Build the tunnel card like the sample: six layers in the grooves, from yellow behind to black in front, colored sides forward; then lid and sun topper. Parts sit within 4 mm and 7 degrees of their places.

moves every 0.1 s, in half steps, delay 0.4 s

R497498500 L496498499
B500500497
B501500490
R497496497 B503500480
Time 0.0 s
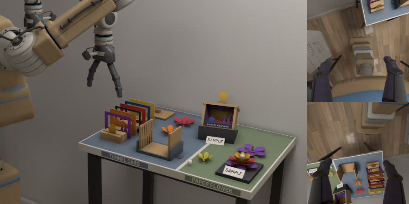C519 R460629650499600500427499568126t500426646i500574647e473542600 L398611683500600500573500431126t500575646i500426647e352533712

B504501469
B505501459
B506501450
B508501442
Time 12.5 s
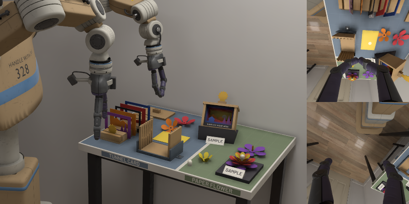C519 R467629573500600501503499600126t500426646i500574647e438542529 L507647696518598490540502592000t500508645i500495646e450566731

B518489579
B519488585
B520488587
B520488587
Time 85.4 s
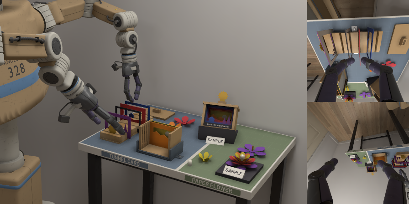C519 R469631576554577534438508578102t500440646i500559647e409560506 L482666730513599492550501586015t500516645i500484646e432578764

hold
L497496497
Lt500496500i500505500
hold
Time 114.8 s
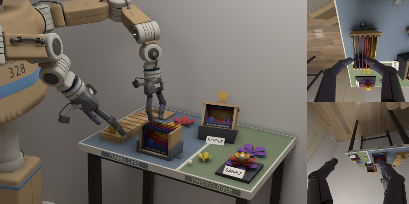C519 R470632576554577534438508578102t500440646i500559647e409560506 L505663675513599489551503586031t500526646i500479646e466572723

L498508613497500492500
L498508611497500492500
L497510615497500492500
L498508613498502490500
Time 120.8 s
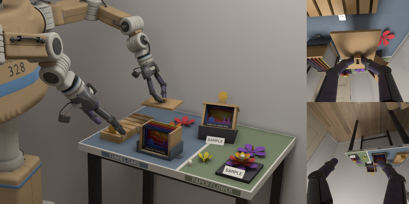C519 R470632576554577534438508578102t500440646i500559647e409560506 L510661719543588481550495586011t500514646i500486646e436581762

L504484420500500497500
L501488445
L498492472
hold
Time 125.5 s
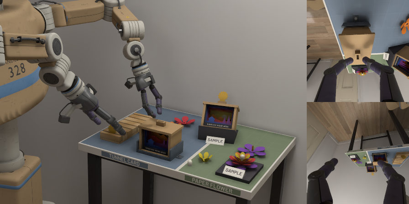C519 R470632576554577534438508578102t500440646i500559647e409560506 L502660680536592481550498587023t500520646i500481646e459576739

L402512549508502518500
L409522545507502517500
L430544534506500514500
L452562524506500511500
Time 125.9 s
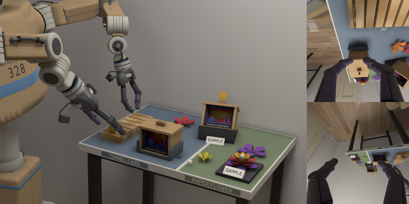C519 R470632576554577534438508578102t500440646i500559647e409560506 L481660691527595486550499587023t500520646i500481646e452574748

L475570510505500507500
L488572505503500505500
L494560500
L497544500e509518487
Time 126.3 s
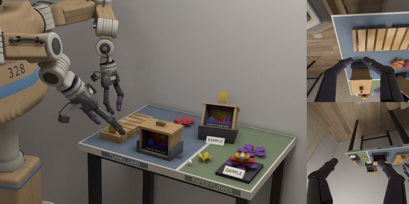C519 R470631576554577534438508578102t500440646i500559647e409560506 L465667699517598490550500586023t500520646i500481646e446578754

L497522500500500500500e508504491
L499506499e504502496
hold
hold
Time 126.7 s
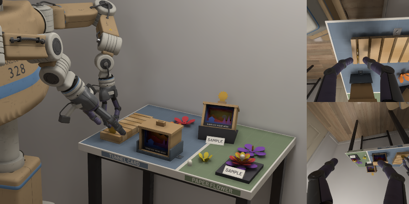C519 R470632576554577534438508578102t500440646i500559647e409560506 L463681700513599493551500586023t500520646i500481646e448585753

Lt500495500i500505500
L497500500
Lt500495500
Lt500495500i500505500
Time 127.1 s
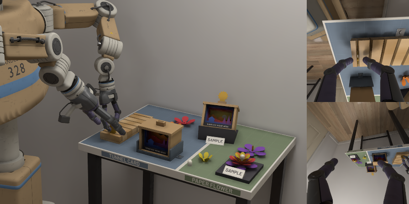C519 R470632576554577534438508578102t500440646i500559647e409560506 L463683700513599493550500586023t500520646i500481646e449586752

L499496499t500495500i500505500
Lt500495500i500505500
Lt500495500i500505500
Lt500495500i500505500
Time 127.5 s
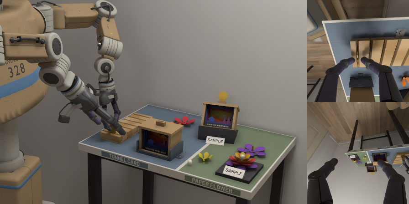C519 R470632576554577534438508578102t500440646i500559647e409560506 L463684700513599493550500586014t500515646i500485646e449586752

Lt500495500i500505500
Lt500498500i500503500
L497498500t500496498i500506497
L499494501t500492496i500512494
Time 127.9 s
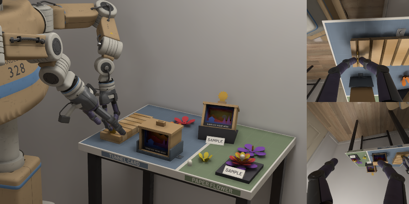C519 R470632576554577534438508578102t500440646i500559647e409560506 L463684700513599492550500586002t500509646i500491647e449586752

L504470498t500489494i500516491
L511438494i500515492
L516410488t500489495i500516493
L525396484
L541396475500500503500
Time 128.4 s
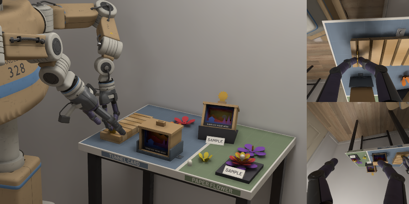C519 R470632576554577534438508578102t500440646i500559647e409560506 L463683700513599492551500586000t500507646i500493647e449586752

L556410467e524442468
L576432458499500501500
L589454451
L599478446497500500500
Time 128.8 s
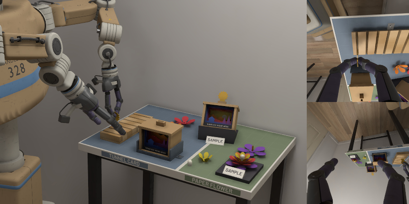C519 R470632576554577534438508578102t500440646i500559647e409560506 L467667698513599492550500586000t500506646i500493646e449578752

L599494446
L596500449497500500500
L588502453e539498420
L567502464
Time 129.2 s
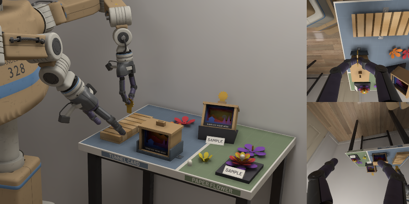C519 R470632576554577534438508578102t500440646i500559647e409560506 L482653690512599491551501586000t500506646i500493646e455569743

L547500475
L523500489
hold
hold
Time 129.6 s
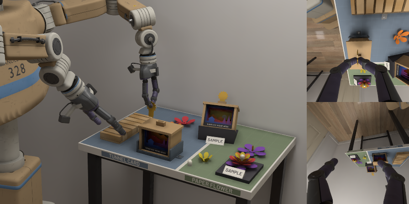C519 R470632576554577534438508578102t500440646i500559647e409560506 L502653680510599490550504586000t500506646i500493646e464568728

hold
L497506500
L499514499
L499514501
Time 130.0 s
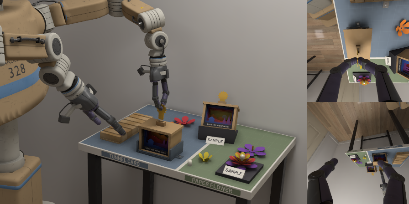C519 R470632576554577534438508578102t500440646i500559647e409560506 L509653676511599490551503586000t500506646i500493646e466568722

L497512500
L496512502
L497514500
L497512500
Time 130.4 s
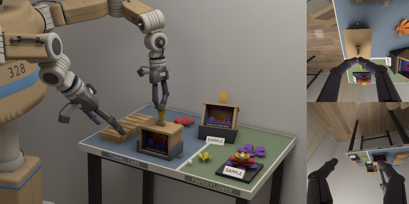C519 R470632576554577534438508578102t500440646i500559647e409560506 L509655676511599490551503586000t500506646i500493646e466569722

L497510500
hold
hold
Lt500492496i500512494
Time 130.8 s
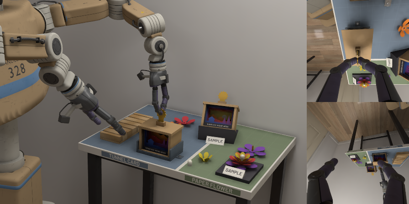C519 R470632576554577534438508578102t500440646i500559647e409560506 L509658677511599490551503586000t500506646i500493646e467571722

L499498501t500497499i500504498
L497496500t500501500i500499500
L496490502t500503500i500497500
L496468502t500505500i500495500
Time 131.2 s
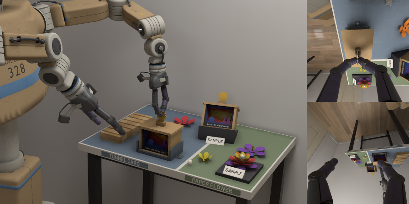C519 R470632576554577534438508578102t500440646i500559647e409560506 L509659676511599490551503586000t500506646i500493646e467572722

L493442505t500518499i500483499
L476432527t500517500i500484500
L455438554t500512500i500488500e466460559
L438454576e453462576
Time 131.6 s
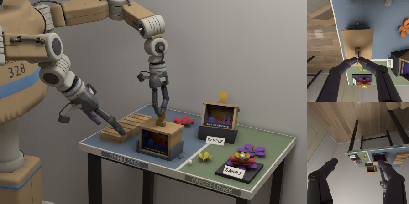C519 R470632576554577534438508578102t500440646i500559647e409560506 L509658677511599490551503586001t500509646i500491647e467571722

L431472583i500499500e447480584
L431482583e445500582
L439484574e446500570
L450486559e453492549
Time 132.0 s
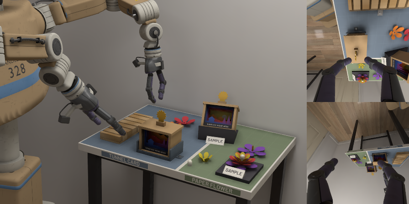C519 R470632576554577534438508578102t500440646i500559647e409560506 L503646684512599490551503586033t500525646i500476646e462565729

L461490540
L477494520
hold
L497496500
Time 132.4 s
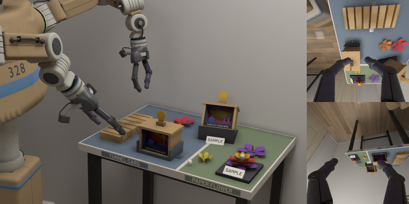C519 R470632576554577534438508578102t500440646i500559647e409560506 L490642700512599489551503586033t500525646i500475646e450562746

L499496499500500500500
hold
hold
hold
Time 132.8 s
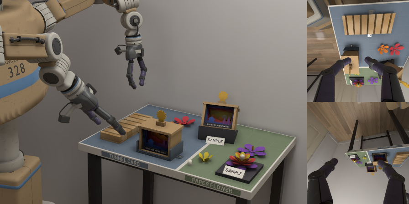C519 R470632576554577534438508578102t500440646i500559647e409560506 L487641704512599490551503586033t500525646i500475646e445562751

hold
hold
hold
hold
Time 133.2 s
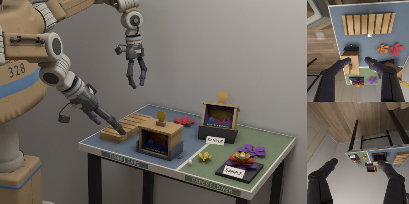C519 R470632576554577534438508578102t500440646i500559647e409560506 L487641704512599489550503586033t500525646i500475646e445562751

hold
hold
hold
hold
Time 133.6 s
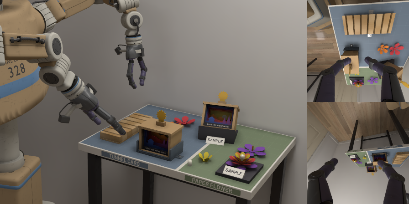C519 R470632576554577534438508578102t500440646i500559647e409560506 L487641704512599489550503586033t500525646i500475646e445562751

done
